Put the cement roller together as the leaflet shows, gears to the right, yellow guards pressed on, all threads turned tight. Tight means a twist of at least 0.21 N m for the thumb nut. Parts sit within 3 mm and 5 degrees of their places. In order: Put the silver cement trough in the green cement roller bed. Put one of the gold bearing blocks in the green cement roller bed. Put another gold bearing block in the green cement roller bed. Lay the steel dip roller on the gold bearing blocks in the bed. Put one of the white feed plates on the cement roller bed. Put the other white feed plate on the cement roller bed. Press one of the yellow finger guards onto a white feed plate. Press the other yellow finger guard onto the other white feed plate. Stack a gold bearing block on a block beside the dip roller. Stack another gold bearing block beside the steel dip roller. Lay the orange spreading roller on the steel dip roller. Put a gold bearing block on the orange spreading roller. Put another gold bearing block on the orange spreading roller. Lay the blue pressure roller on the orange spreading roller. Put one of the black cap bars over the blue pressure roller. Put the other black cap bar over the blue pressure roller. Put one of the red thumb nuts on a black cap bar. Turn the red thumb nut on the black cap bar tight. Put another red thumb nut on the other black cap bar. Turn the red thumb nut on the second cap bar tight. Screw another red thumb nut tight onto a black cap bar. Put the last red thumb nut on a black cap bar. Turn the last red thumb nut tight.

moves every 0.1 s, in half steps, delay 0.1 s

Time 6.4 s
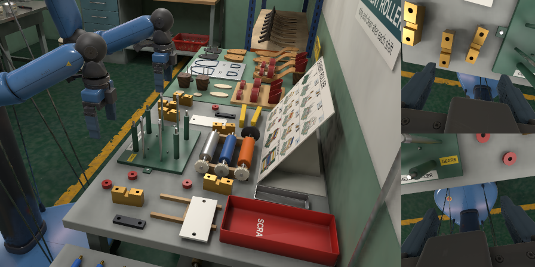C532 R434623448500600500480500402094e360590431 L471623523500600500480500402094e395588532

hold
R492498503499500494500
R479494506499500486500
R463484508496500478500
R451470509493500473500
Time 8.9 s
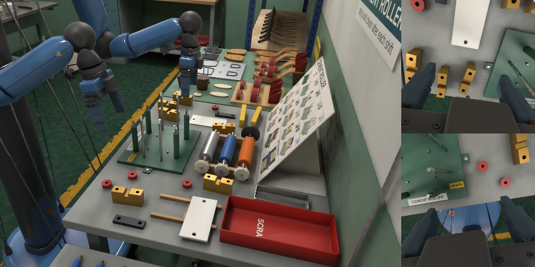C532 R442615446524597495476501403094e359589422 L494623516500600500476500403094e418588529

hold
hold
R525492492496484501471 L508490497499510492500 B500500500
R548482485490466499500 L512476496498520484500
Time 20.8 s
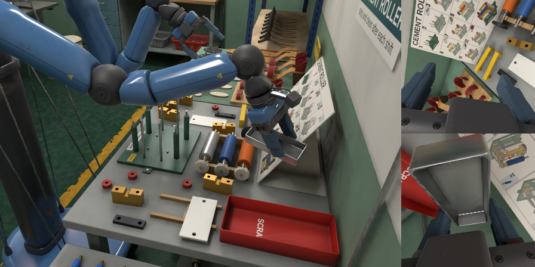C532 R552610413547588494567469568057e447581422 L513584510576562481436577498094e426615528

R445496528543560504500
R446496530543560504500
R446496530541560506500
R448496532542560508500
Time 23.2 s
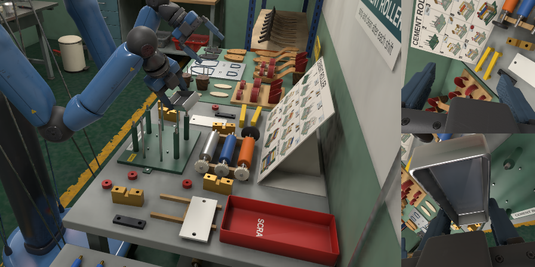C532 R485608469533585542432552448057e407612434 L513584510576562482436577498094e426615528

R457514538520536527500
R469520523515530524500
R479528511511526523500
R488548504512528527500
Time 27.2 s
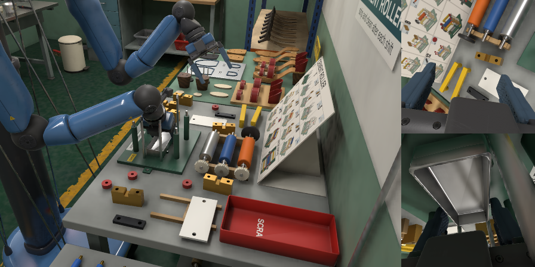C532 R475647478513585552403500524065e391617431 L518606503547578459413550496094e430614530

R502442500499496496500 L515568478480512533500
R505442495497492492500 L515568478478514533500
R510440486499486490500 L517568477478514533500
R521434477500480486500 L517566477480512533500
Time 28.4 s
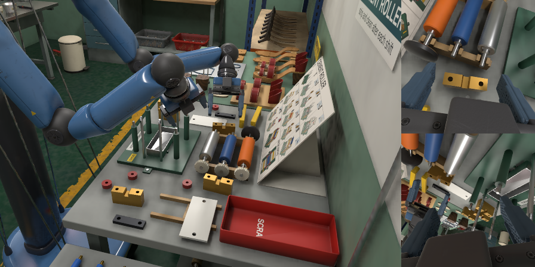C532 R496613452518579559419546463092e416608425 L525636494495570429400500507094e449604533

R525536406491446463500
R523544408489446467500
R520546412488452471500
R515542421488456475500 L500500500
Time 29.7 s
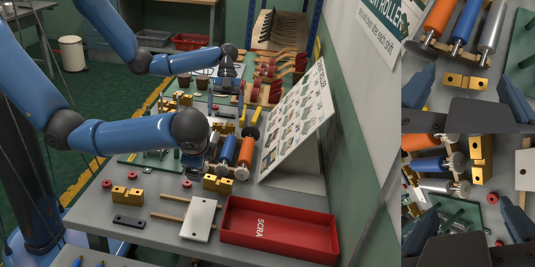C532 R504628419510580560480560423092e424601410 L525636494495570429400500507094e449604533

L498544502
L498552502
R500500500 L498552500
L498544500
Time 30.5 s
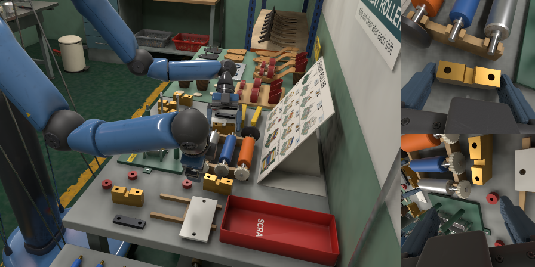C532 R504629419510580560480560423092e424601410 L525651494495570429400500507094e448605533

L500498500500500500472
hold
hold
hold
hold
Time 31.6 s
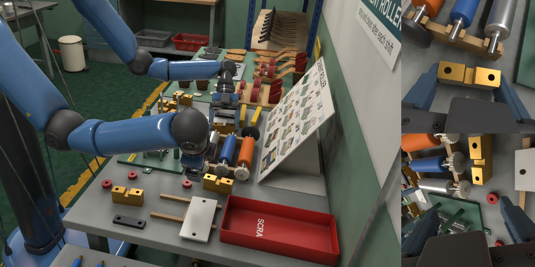C532 R504628419510580560480560423092e424601410 L525651494495570429400500507080e448605533

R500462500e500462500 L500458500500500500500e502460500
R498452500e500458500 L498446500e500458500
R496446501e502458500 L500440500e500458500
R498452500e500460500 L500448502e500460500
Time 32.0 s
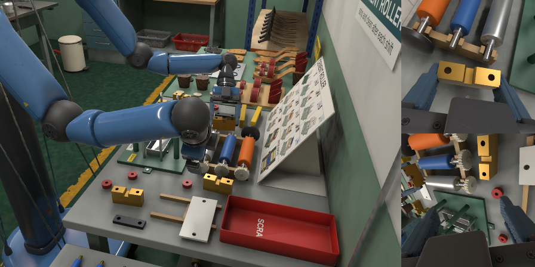C532 R504619419510580560480560423092e425591410 L525641494495571430400500507080e448595533

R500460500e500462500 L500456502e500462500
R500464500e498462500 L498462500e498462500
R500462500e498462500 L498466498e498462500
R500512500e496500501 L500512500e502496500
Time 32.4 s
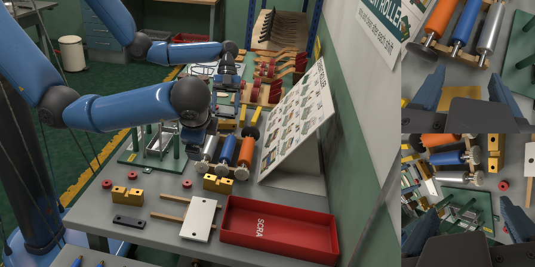C532 R504610419510580560480560423092e425583410 L525632494495571429400500507066e448586533

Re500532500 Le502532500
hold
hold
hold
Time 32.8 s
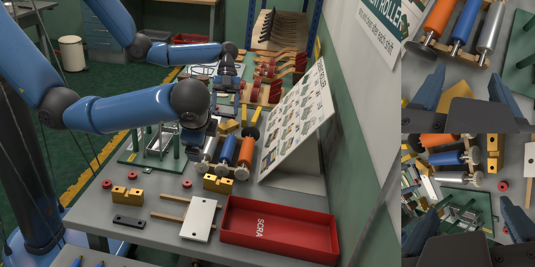C532 R504612419510580560480560423092e425587409 L525634494495571429400500507066e448591533

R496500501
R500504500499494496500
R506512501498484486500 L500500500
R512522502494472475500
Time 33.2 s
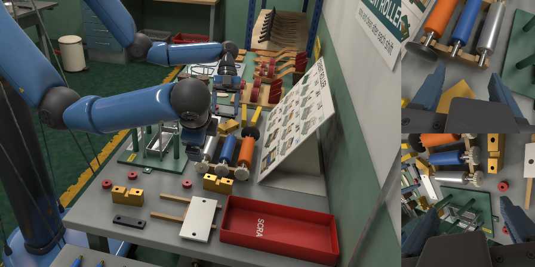C532 R504613419510580560482560422092e425587409 L525634494495571429400500507066e448590533

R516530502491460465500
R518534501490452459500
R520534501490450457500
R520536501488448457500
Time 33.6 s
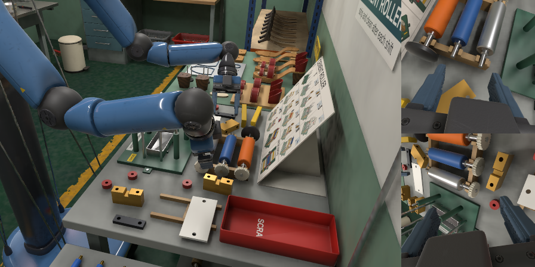C532 R508620420513580559526555420092e425586410 L525634494495571429400500507066e448590533

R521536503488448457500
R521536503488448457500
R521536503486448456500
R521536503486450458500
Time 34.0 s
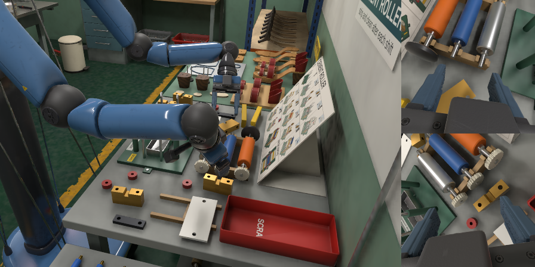C532 R512627420516580558566536433092e427585410 L525634494495571429400500507066e448590533

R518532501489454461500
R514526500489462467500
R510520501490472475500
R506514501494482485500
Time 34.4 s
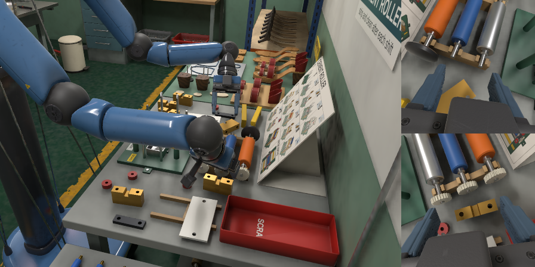C532 R516635421519580557591507459092e429584410 L525634494495571429400500507066e448590533

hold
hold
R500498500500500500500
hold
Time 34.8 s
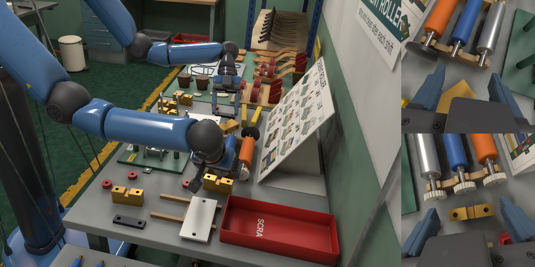C532 R517636421520580557594500467092e429584411 L525634494495571429400500507066e448590533

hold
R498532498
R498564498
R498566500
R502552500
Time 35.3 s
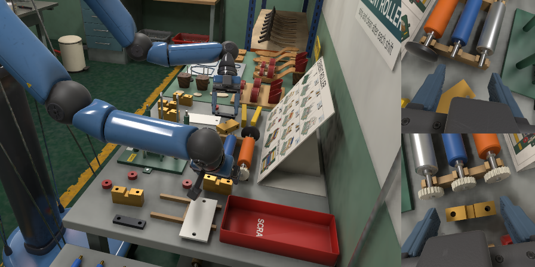C532 R517644421520580557594500467092e430583410 L525634494495571429400500507066e448590533

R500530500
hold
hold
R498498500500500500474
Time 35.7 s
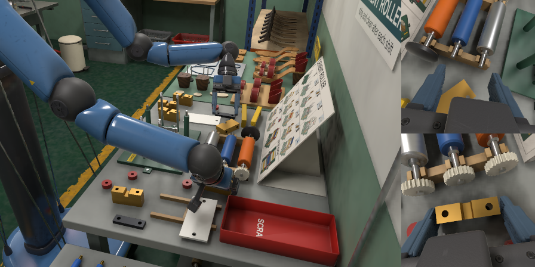C532 R517651421520580557594500467092e432581410 L525634494495571429400500507066e448590533

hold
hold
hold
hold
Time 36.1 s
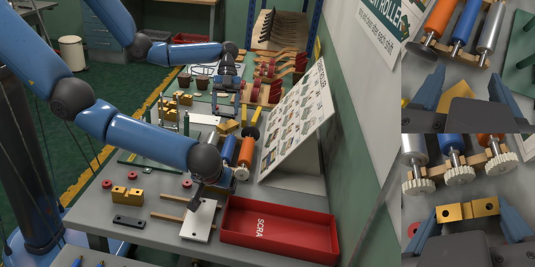C532 R517651421520580557594500467080e432581410 L525634494495571429400500507066e448590533

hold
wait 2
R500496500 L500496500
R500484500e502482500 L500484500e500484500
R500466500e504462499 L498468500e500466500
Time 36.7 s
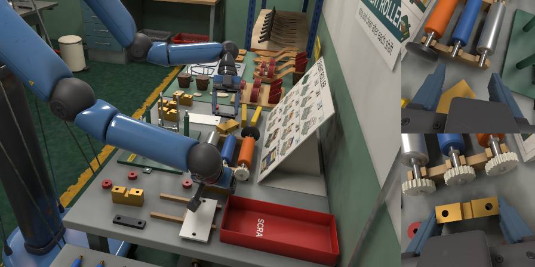C532 R517650421519580557594501467080e432580410 L526633494495571429400500507066e448589533

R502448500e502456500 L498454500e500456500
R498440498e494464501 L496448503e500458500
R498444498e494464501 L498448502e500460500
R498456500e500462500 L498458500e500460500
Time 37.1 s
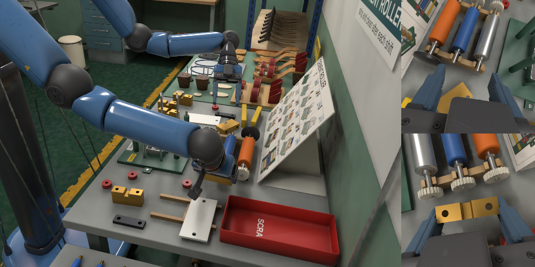C532 R517639421520580557594500467080e431571410 L525622494495571429400500507066e448580533

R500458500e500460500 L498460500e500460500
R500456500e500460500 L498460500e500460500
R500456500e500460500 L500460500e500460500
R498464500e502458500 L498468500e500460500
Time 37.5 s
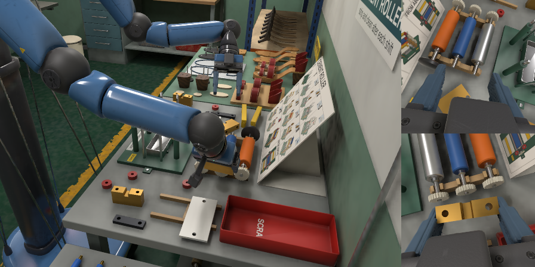C532 R517630421520580557594500467080e431562410 L526613494495571429400500507066e448571533

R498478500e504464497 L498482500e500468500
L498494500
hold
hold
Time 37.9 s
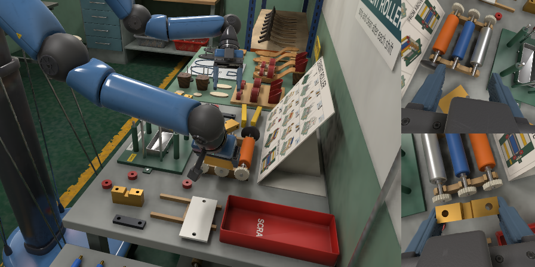C532 R517628421520580557594500467080e432557410 L525611494495571429400500507066e448567533

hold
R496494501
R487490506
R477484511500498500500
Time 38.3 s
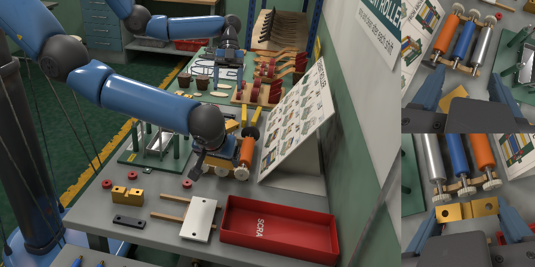C532 R516627421520580557594500467080e430559410 L526611494495571429400500507066e448567533

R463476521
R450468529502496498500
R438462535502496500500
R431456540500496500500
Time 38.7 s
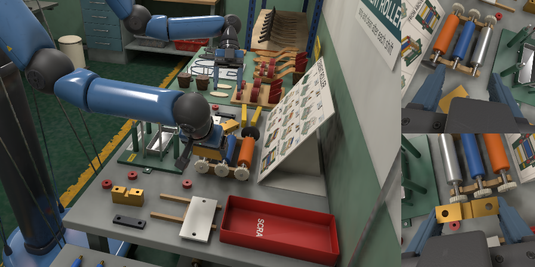C532 R506621427518580557595500469080e418569415 L526611494495571429400500507066e448567533

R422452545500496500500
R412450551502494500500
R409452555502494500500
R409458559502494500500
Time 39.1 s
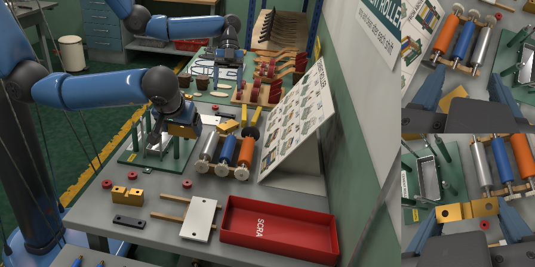C532 R490612436517580557596500472080e405576420 L525611494495571429400500507066e448567533

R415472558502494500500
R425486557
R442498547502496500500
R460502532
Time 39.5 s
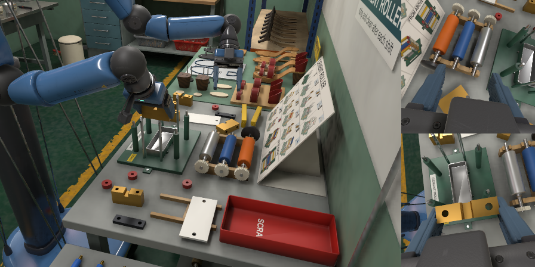C532 R472608448515580558597500475080e388580425 L525611494495571429400500507066e448567533

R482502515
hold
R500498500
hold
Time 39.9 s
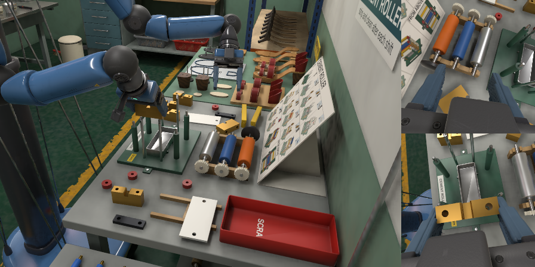C532 R468609451515580559597500476080e382581426 L525611494495571429400500507066e448567533

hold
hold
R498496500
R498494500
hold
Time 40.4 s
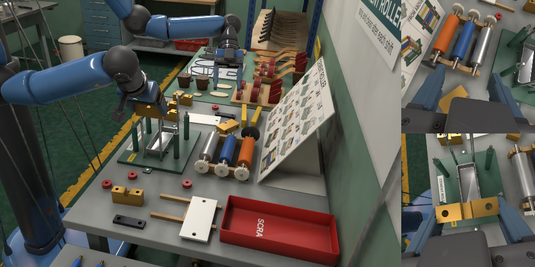C532 R468609451515580559597500476080e382581426 L525611494495571429400500507066e448567533

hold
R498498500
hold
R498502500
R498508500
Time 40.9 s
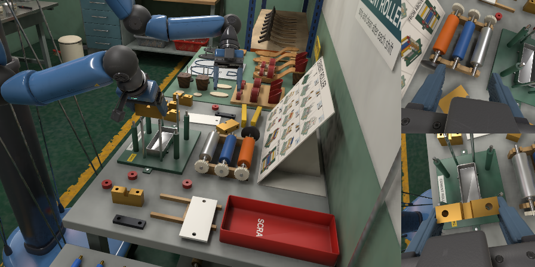C532 R468609451515580559597500476080e382581426 L525611494495571429400500507066e448567533

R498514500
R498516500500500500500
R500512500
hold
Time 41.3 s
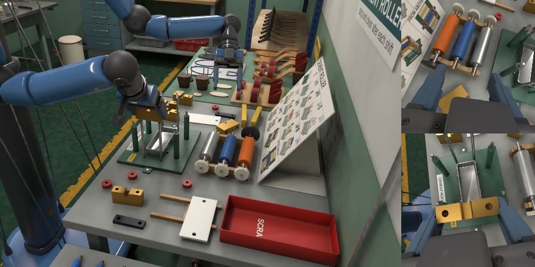C532 R468612451515580559597500476080e381581426 L525611494495571429400500507066e448567533

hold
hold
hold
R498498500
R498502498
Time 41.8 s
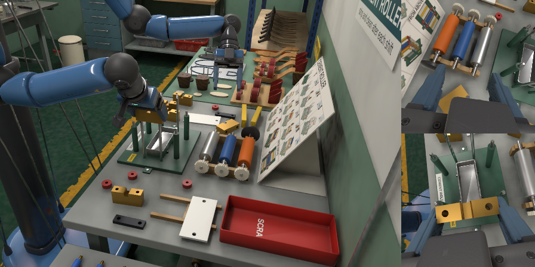C532 R468613451515580558597500476080e381581426 L525611494495571429400500507066e448567533

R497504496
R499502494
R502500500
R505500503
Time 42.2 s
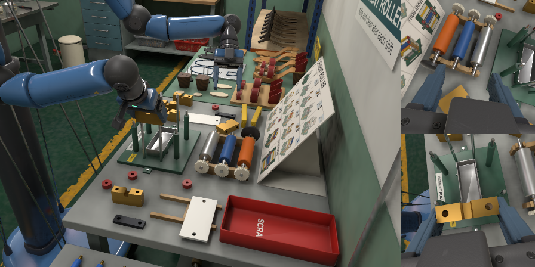C532 R468614451515580559597500476080e381581426 L525611494495571429400500507066e448567533

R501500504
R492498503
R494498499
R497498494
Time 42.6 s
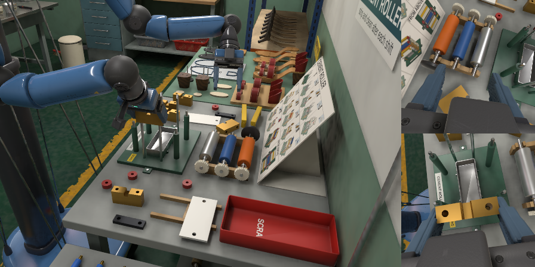C532 R468614451515580558597499476080e381581427 L526611494495571429400500507066e448567533

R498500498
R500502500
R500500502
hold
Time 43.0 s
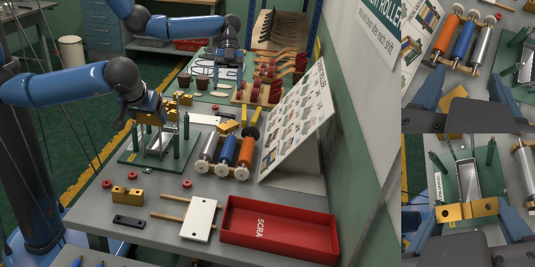C532 R468615451515580558597500476080e381581426 L525611494495571429400500507066e448567533

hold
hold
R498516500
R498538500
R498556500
